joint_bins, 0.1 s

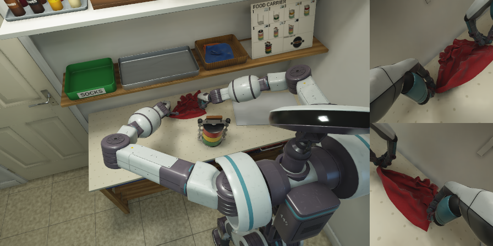R joints 99 20 -116 85 42 -46 80, 787 53 849, 3 0 -100, 97 25 3, 0, tips 21 51 153, 30 66 154, 6 64 154. L joints 92 54 -107 90 46 -29 51, 786 310 849, 8 -1 -100, -97 24 -8, 0, tips 21 -54 150, 31 -71 154, 6 -64 151. Torso joints 531. Base. Camera -142 396 2036, 57 -13 -81, -25 -97 -2

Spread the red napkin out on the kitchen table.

128 128 128 128 128 128 128 0 128 127 128 128 128 128 128 128 128 128 128 128 128 128 128 128 0 128 128 128 128 128 128 128 128 128 128 128 128 128
